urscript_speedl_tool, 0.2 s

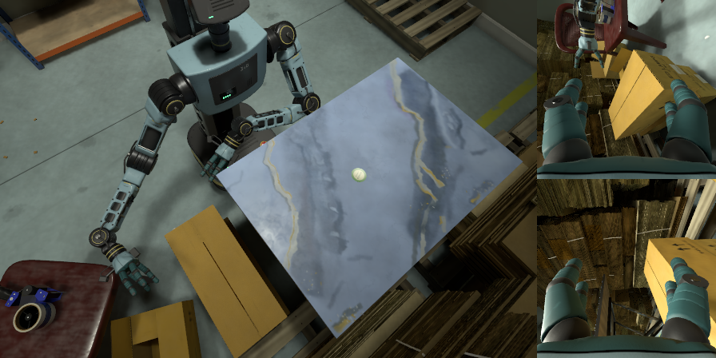R -383 973 7, 72 10 -68, -7 99 8, 112, tips 19 -66 131, 19 66 131, -19 66 131, -19 -66 131. L -194 970 407, -54 43 -72, 8 88 47, 112, tips 19 66 131, 19 -66 131, -19 -66 131, -19 66 131. Camera 1573, 3 93 37, 100 -3 0

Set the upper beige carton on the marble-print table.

speedl(in_tool([0.000, 0.094, 0.012, 0.00, 0.00, 0.00]), a=5) # right
rq_move(0) # right
set_thumb([0.000, 0.000, 0.000]) # right
set_index([0.000, 0.000, 0.000]) # right
set_middle([0.000, 0.000, 0.000]) # right
set_ring([0.000, 0.000, 0.000]) # right
speedl(in_tool([-0.018, 0.082, 0.039, 0.00, 0.00, 0.00]), a=5) # left
rq_move(0) # left
set_thumb([0.000, 0.000, 0.000]) # left
set_index([0.000, 0.000, 0.000]) # left
set_middle([0.000, 0.000, 0.000]) # left
set_ring([0.000, 0.000, 0.000]) # left
